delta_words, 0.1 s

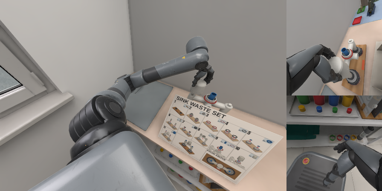R 151 987 -51, -52 85 8, 78 43 46, 96, tips 17 -13 122, 29 106 123, 6 107 125, -18 107 121. L 322 342 430, 0 100 0, -95 0 -31, 60, tips 16 -9 124, 27 -85 125, 6 -86 125, -14 -43 56. Base. Head 54 46. Camera 1465, 0 72 70, 100 0 0

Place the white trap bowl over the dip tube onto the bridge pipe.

R right 0t500500500i500500500m500500500r500500500 L right 49 up 24 near 12 tipaway 0 close 15t505455487i498524497m500523495r500500500 B500500500 E499500
